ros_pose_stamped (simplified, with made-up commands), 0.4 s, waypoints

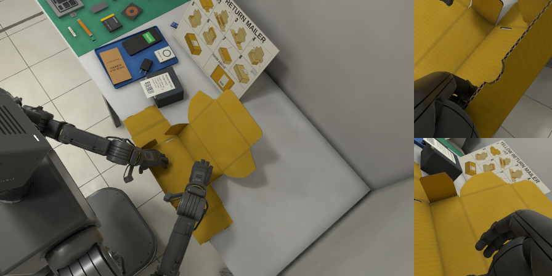R 442 -109 859, 25 12 -96, 73 63 27, 31, tips 12 18 105, 18 61 106, 3 61 106, -10 61 102, -23 63 92. L 339 16 768, -7 -6 -100, -93 36 4, 77, tips 13 4 104, 18 -86 105, 3 -86 105, -11 -87 102, -24 -85 87. Base. Camera 199 -292 1934, 30 23 -93, 79 -60 11
right_pose: {position: {x: 0.4423, y: -0.1085, z: 0.8595}, orientation: {x: 0.415, y: 0.899, z: 0.107, w: 0.090}}
right_gripper: {position: 0.0308}
right_thumb: {thumb_x: 0.0121, thumb_y: 0.0177, thumb_z: 0.1048}
right_index: {index_x: 0.0178, index_y: 0.0613, index_z: 0.1059}
right_middle: {middle_x: 0.0033, middle_y: 0.0609, middle_z: 0.1056}
right_ring: {ring_x: -0.0105, ring_y: 0.0615, ring_z: 0.1019}
right_little: {little_x: -0.0234, little_y: 0.0628, little_z: 0.0918}
left_pose: {position: {x: 0.3392, y: 0.0156, z: 0.7678}, orientation: {x: 0.567, y: -0.822, z: 0.004, w: 0.045}}
left_gripper: {position: 0.0772}
left_thumb: {thumb_x: 0.0130, thumb_y: 0.0037, thumb_z: 0.1040}
left_index: {index_x: 0.0176, index_y: -0.0860, index_z: 0.1050}
left_middle: {middle_x: 0.0032, middle_y: -0.0863, middle_z: 0.1052}
left_ring: {ring_x: -0.0107, ring_y: -0.0867, ring_z: 0.1022}
left_little: {little_x: -0.0237, little_y: -0.0853, little_z: 0.0873}
base: {forward: 0.0000, left: 0.0000, turn_left: 0.000}

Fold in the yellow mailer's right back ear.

right_pose: {position: {x: 0.4616, y: -0.1315, z: 0.8711}, orientation: {x: 0.256, y: 0.963, z: 0.064, w: 0.048}}
right_gripper: {position: 0.0312}
right_thumb: {thumb_x: 0.0122, thumb_y: 0.0176, thumb_z: 0.1048}
right_index: {index_x: 0.0178, index_y: 0.0612, index_z: 0.1059}
right_middle: {middle_x: 0.0033, middle_y: 0.0610, middle_z: 0.1056}
right_ring: {ring_x: -0.0105, ring_y: 0.0616, ring_z: 0.1019}
right_little: {little_x: -0.0234, little_y: 0.0630, little_z: 0.0918}
left_pose: {position: {x: 0.3386, y: 0.0162, z: 0.7603}, orientation: {x: 0.566, y: -0.822, z: -0.008, w: 0.057}}
left_gripper: {position: 0.0771}
left_thumb: {thumb_x: 0.0130, thumb_y: 0.0037, thumb_z: 0.1037}
left_index: {index_x: 0.0175, index_y: -0.0857, index_z: 0.1058}
left_middle: {middle_x: 0.0034, middle_y: -0.0865, middle_z: 0.1070}
left_ring: {ring_x: -0.0106, ring_y: -0.0867, ring_z: 0.1022}
left_little: {little_x: -0.0239, little_y: -0.0859, little_z: 0.0868}
base: {forward: 0.0000, left: -0.0001, turn_left: 0.000}
